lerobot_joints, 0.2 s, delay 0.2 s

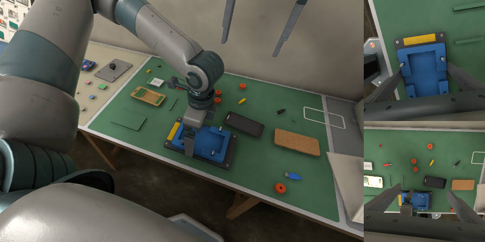R joints 115 1 -91 72 114 -97 72, 596 92 279, 0 0 -100, 0 -100 0, 128. L joints 108 35 -115 136 89 -69 15, 417 147 27, 0 0 -100, 99 12 0, 125. Torso joints 576. Base. Camera 121 38 512, 54 30 -79, 48 -88 0
{"right_j1.pos": 114.8, "right_j2.pos": 1.3, "right_j3.pos": -91.4, "right_j4.pos": 72.2, "right_j5.pos": 113.8, "right_j6.pos": -96.6, "right_j7.pos": 72.1, "right_grip.pos": 100, "left_j1.pos": 107.7, "left_j2.pos": 35.1, "left_j3.pos": -115.4, "left_j4.pos": 136.4, "left_j5.pos": 89.0, "left_j6.pos": -69.3, "left_j7.pos": 15.4, "left_grip.pos": 98, "t1.pos": 575.8, "forward.pos": 0.0, "left.pos": 0.0, "turn_left.pos": 0.0}

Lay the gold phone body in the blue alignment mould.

{"right_j1.pos": 114.7, "right_j2.pos": 1.3, "right_j3.pos": -91.4, "right_j4.pos": 72.3, "right_j5.pos": 113.7, "right_j6.pos": -96.6, "right_j7.pos": 72.2, "right_grip.pos": 100, "left_j1.pos": 109.9, "left_j2.pos": 35.4, "left_j3.pos": -114.6, "left_j4.pos": 136.6, "left_j5.pos": 91.8, "left_j6.pos": -69.7, "left_j7.pos": 14.5, "left_grip.pos": 98, "t1.pos": 576.5, "forward.pos": 0.0, "left.pos": 0.0, "turn_left.pos": 0.0}
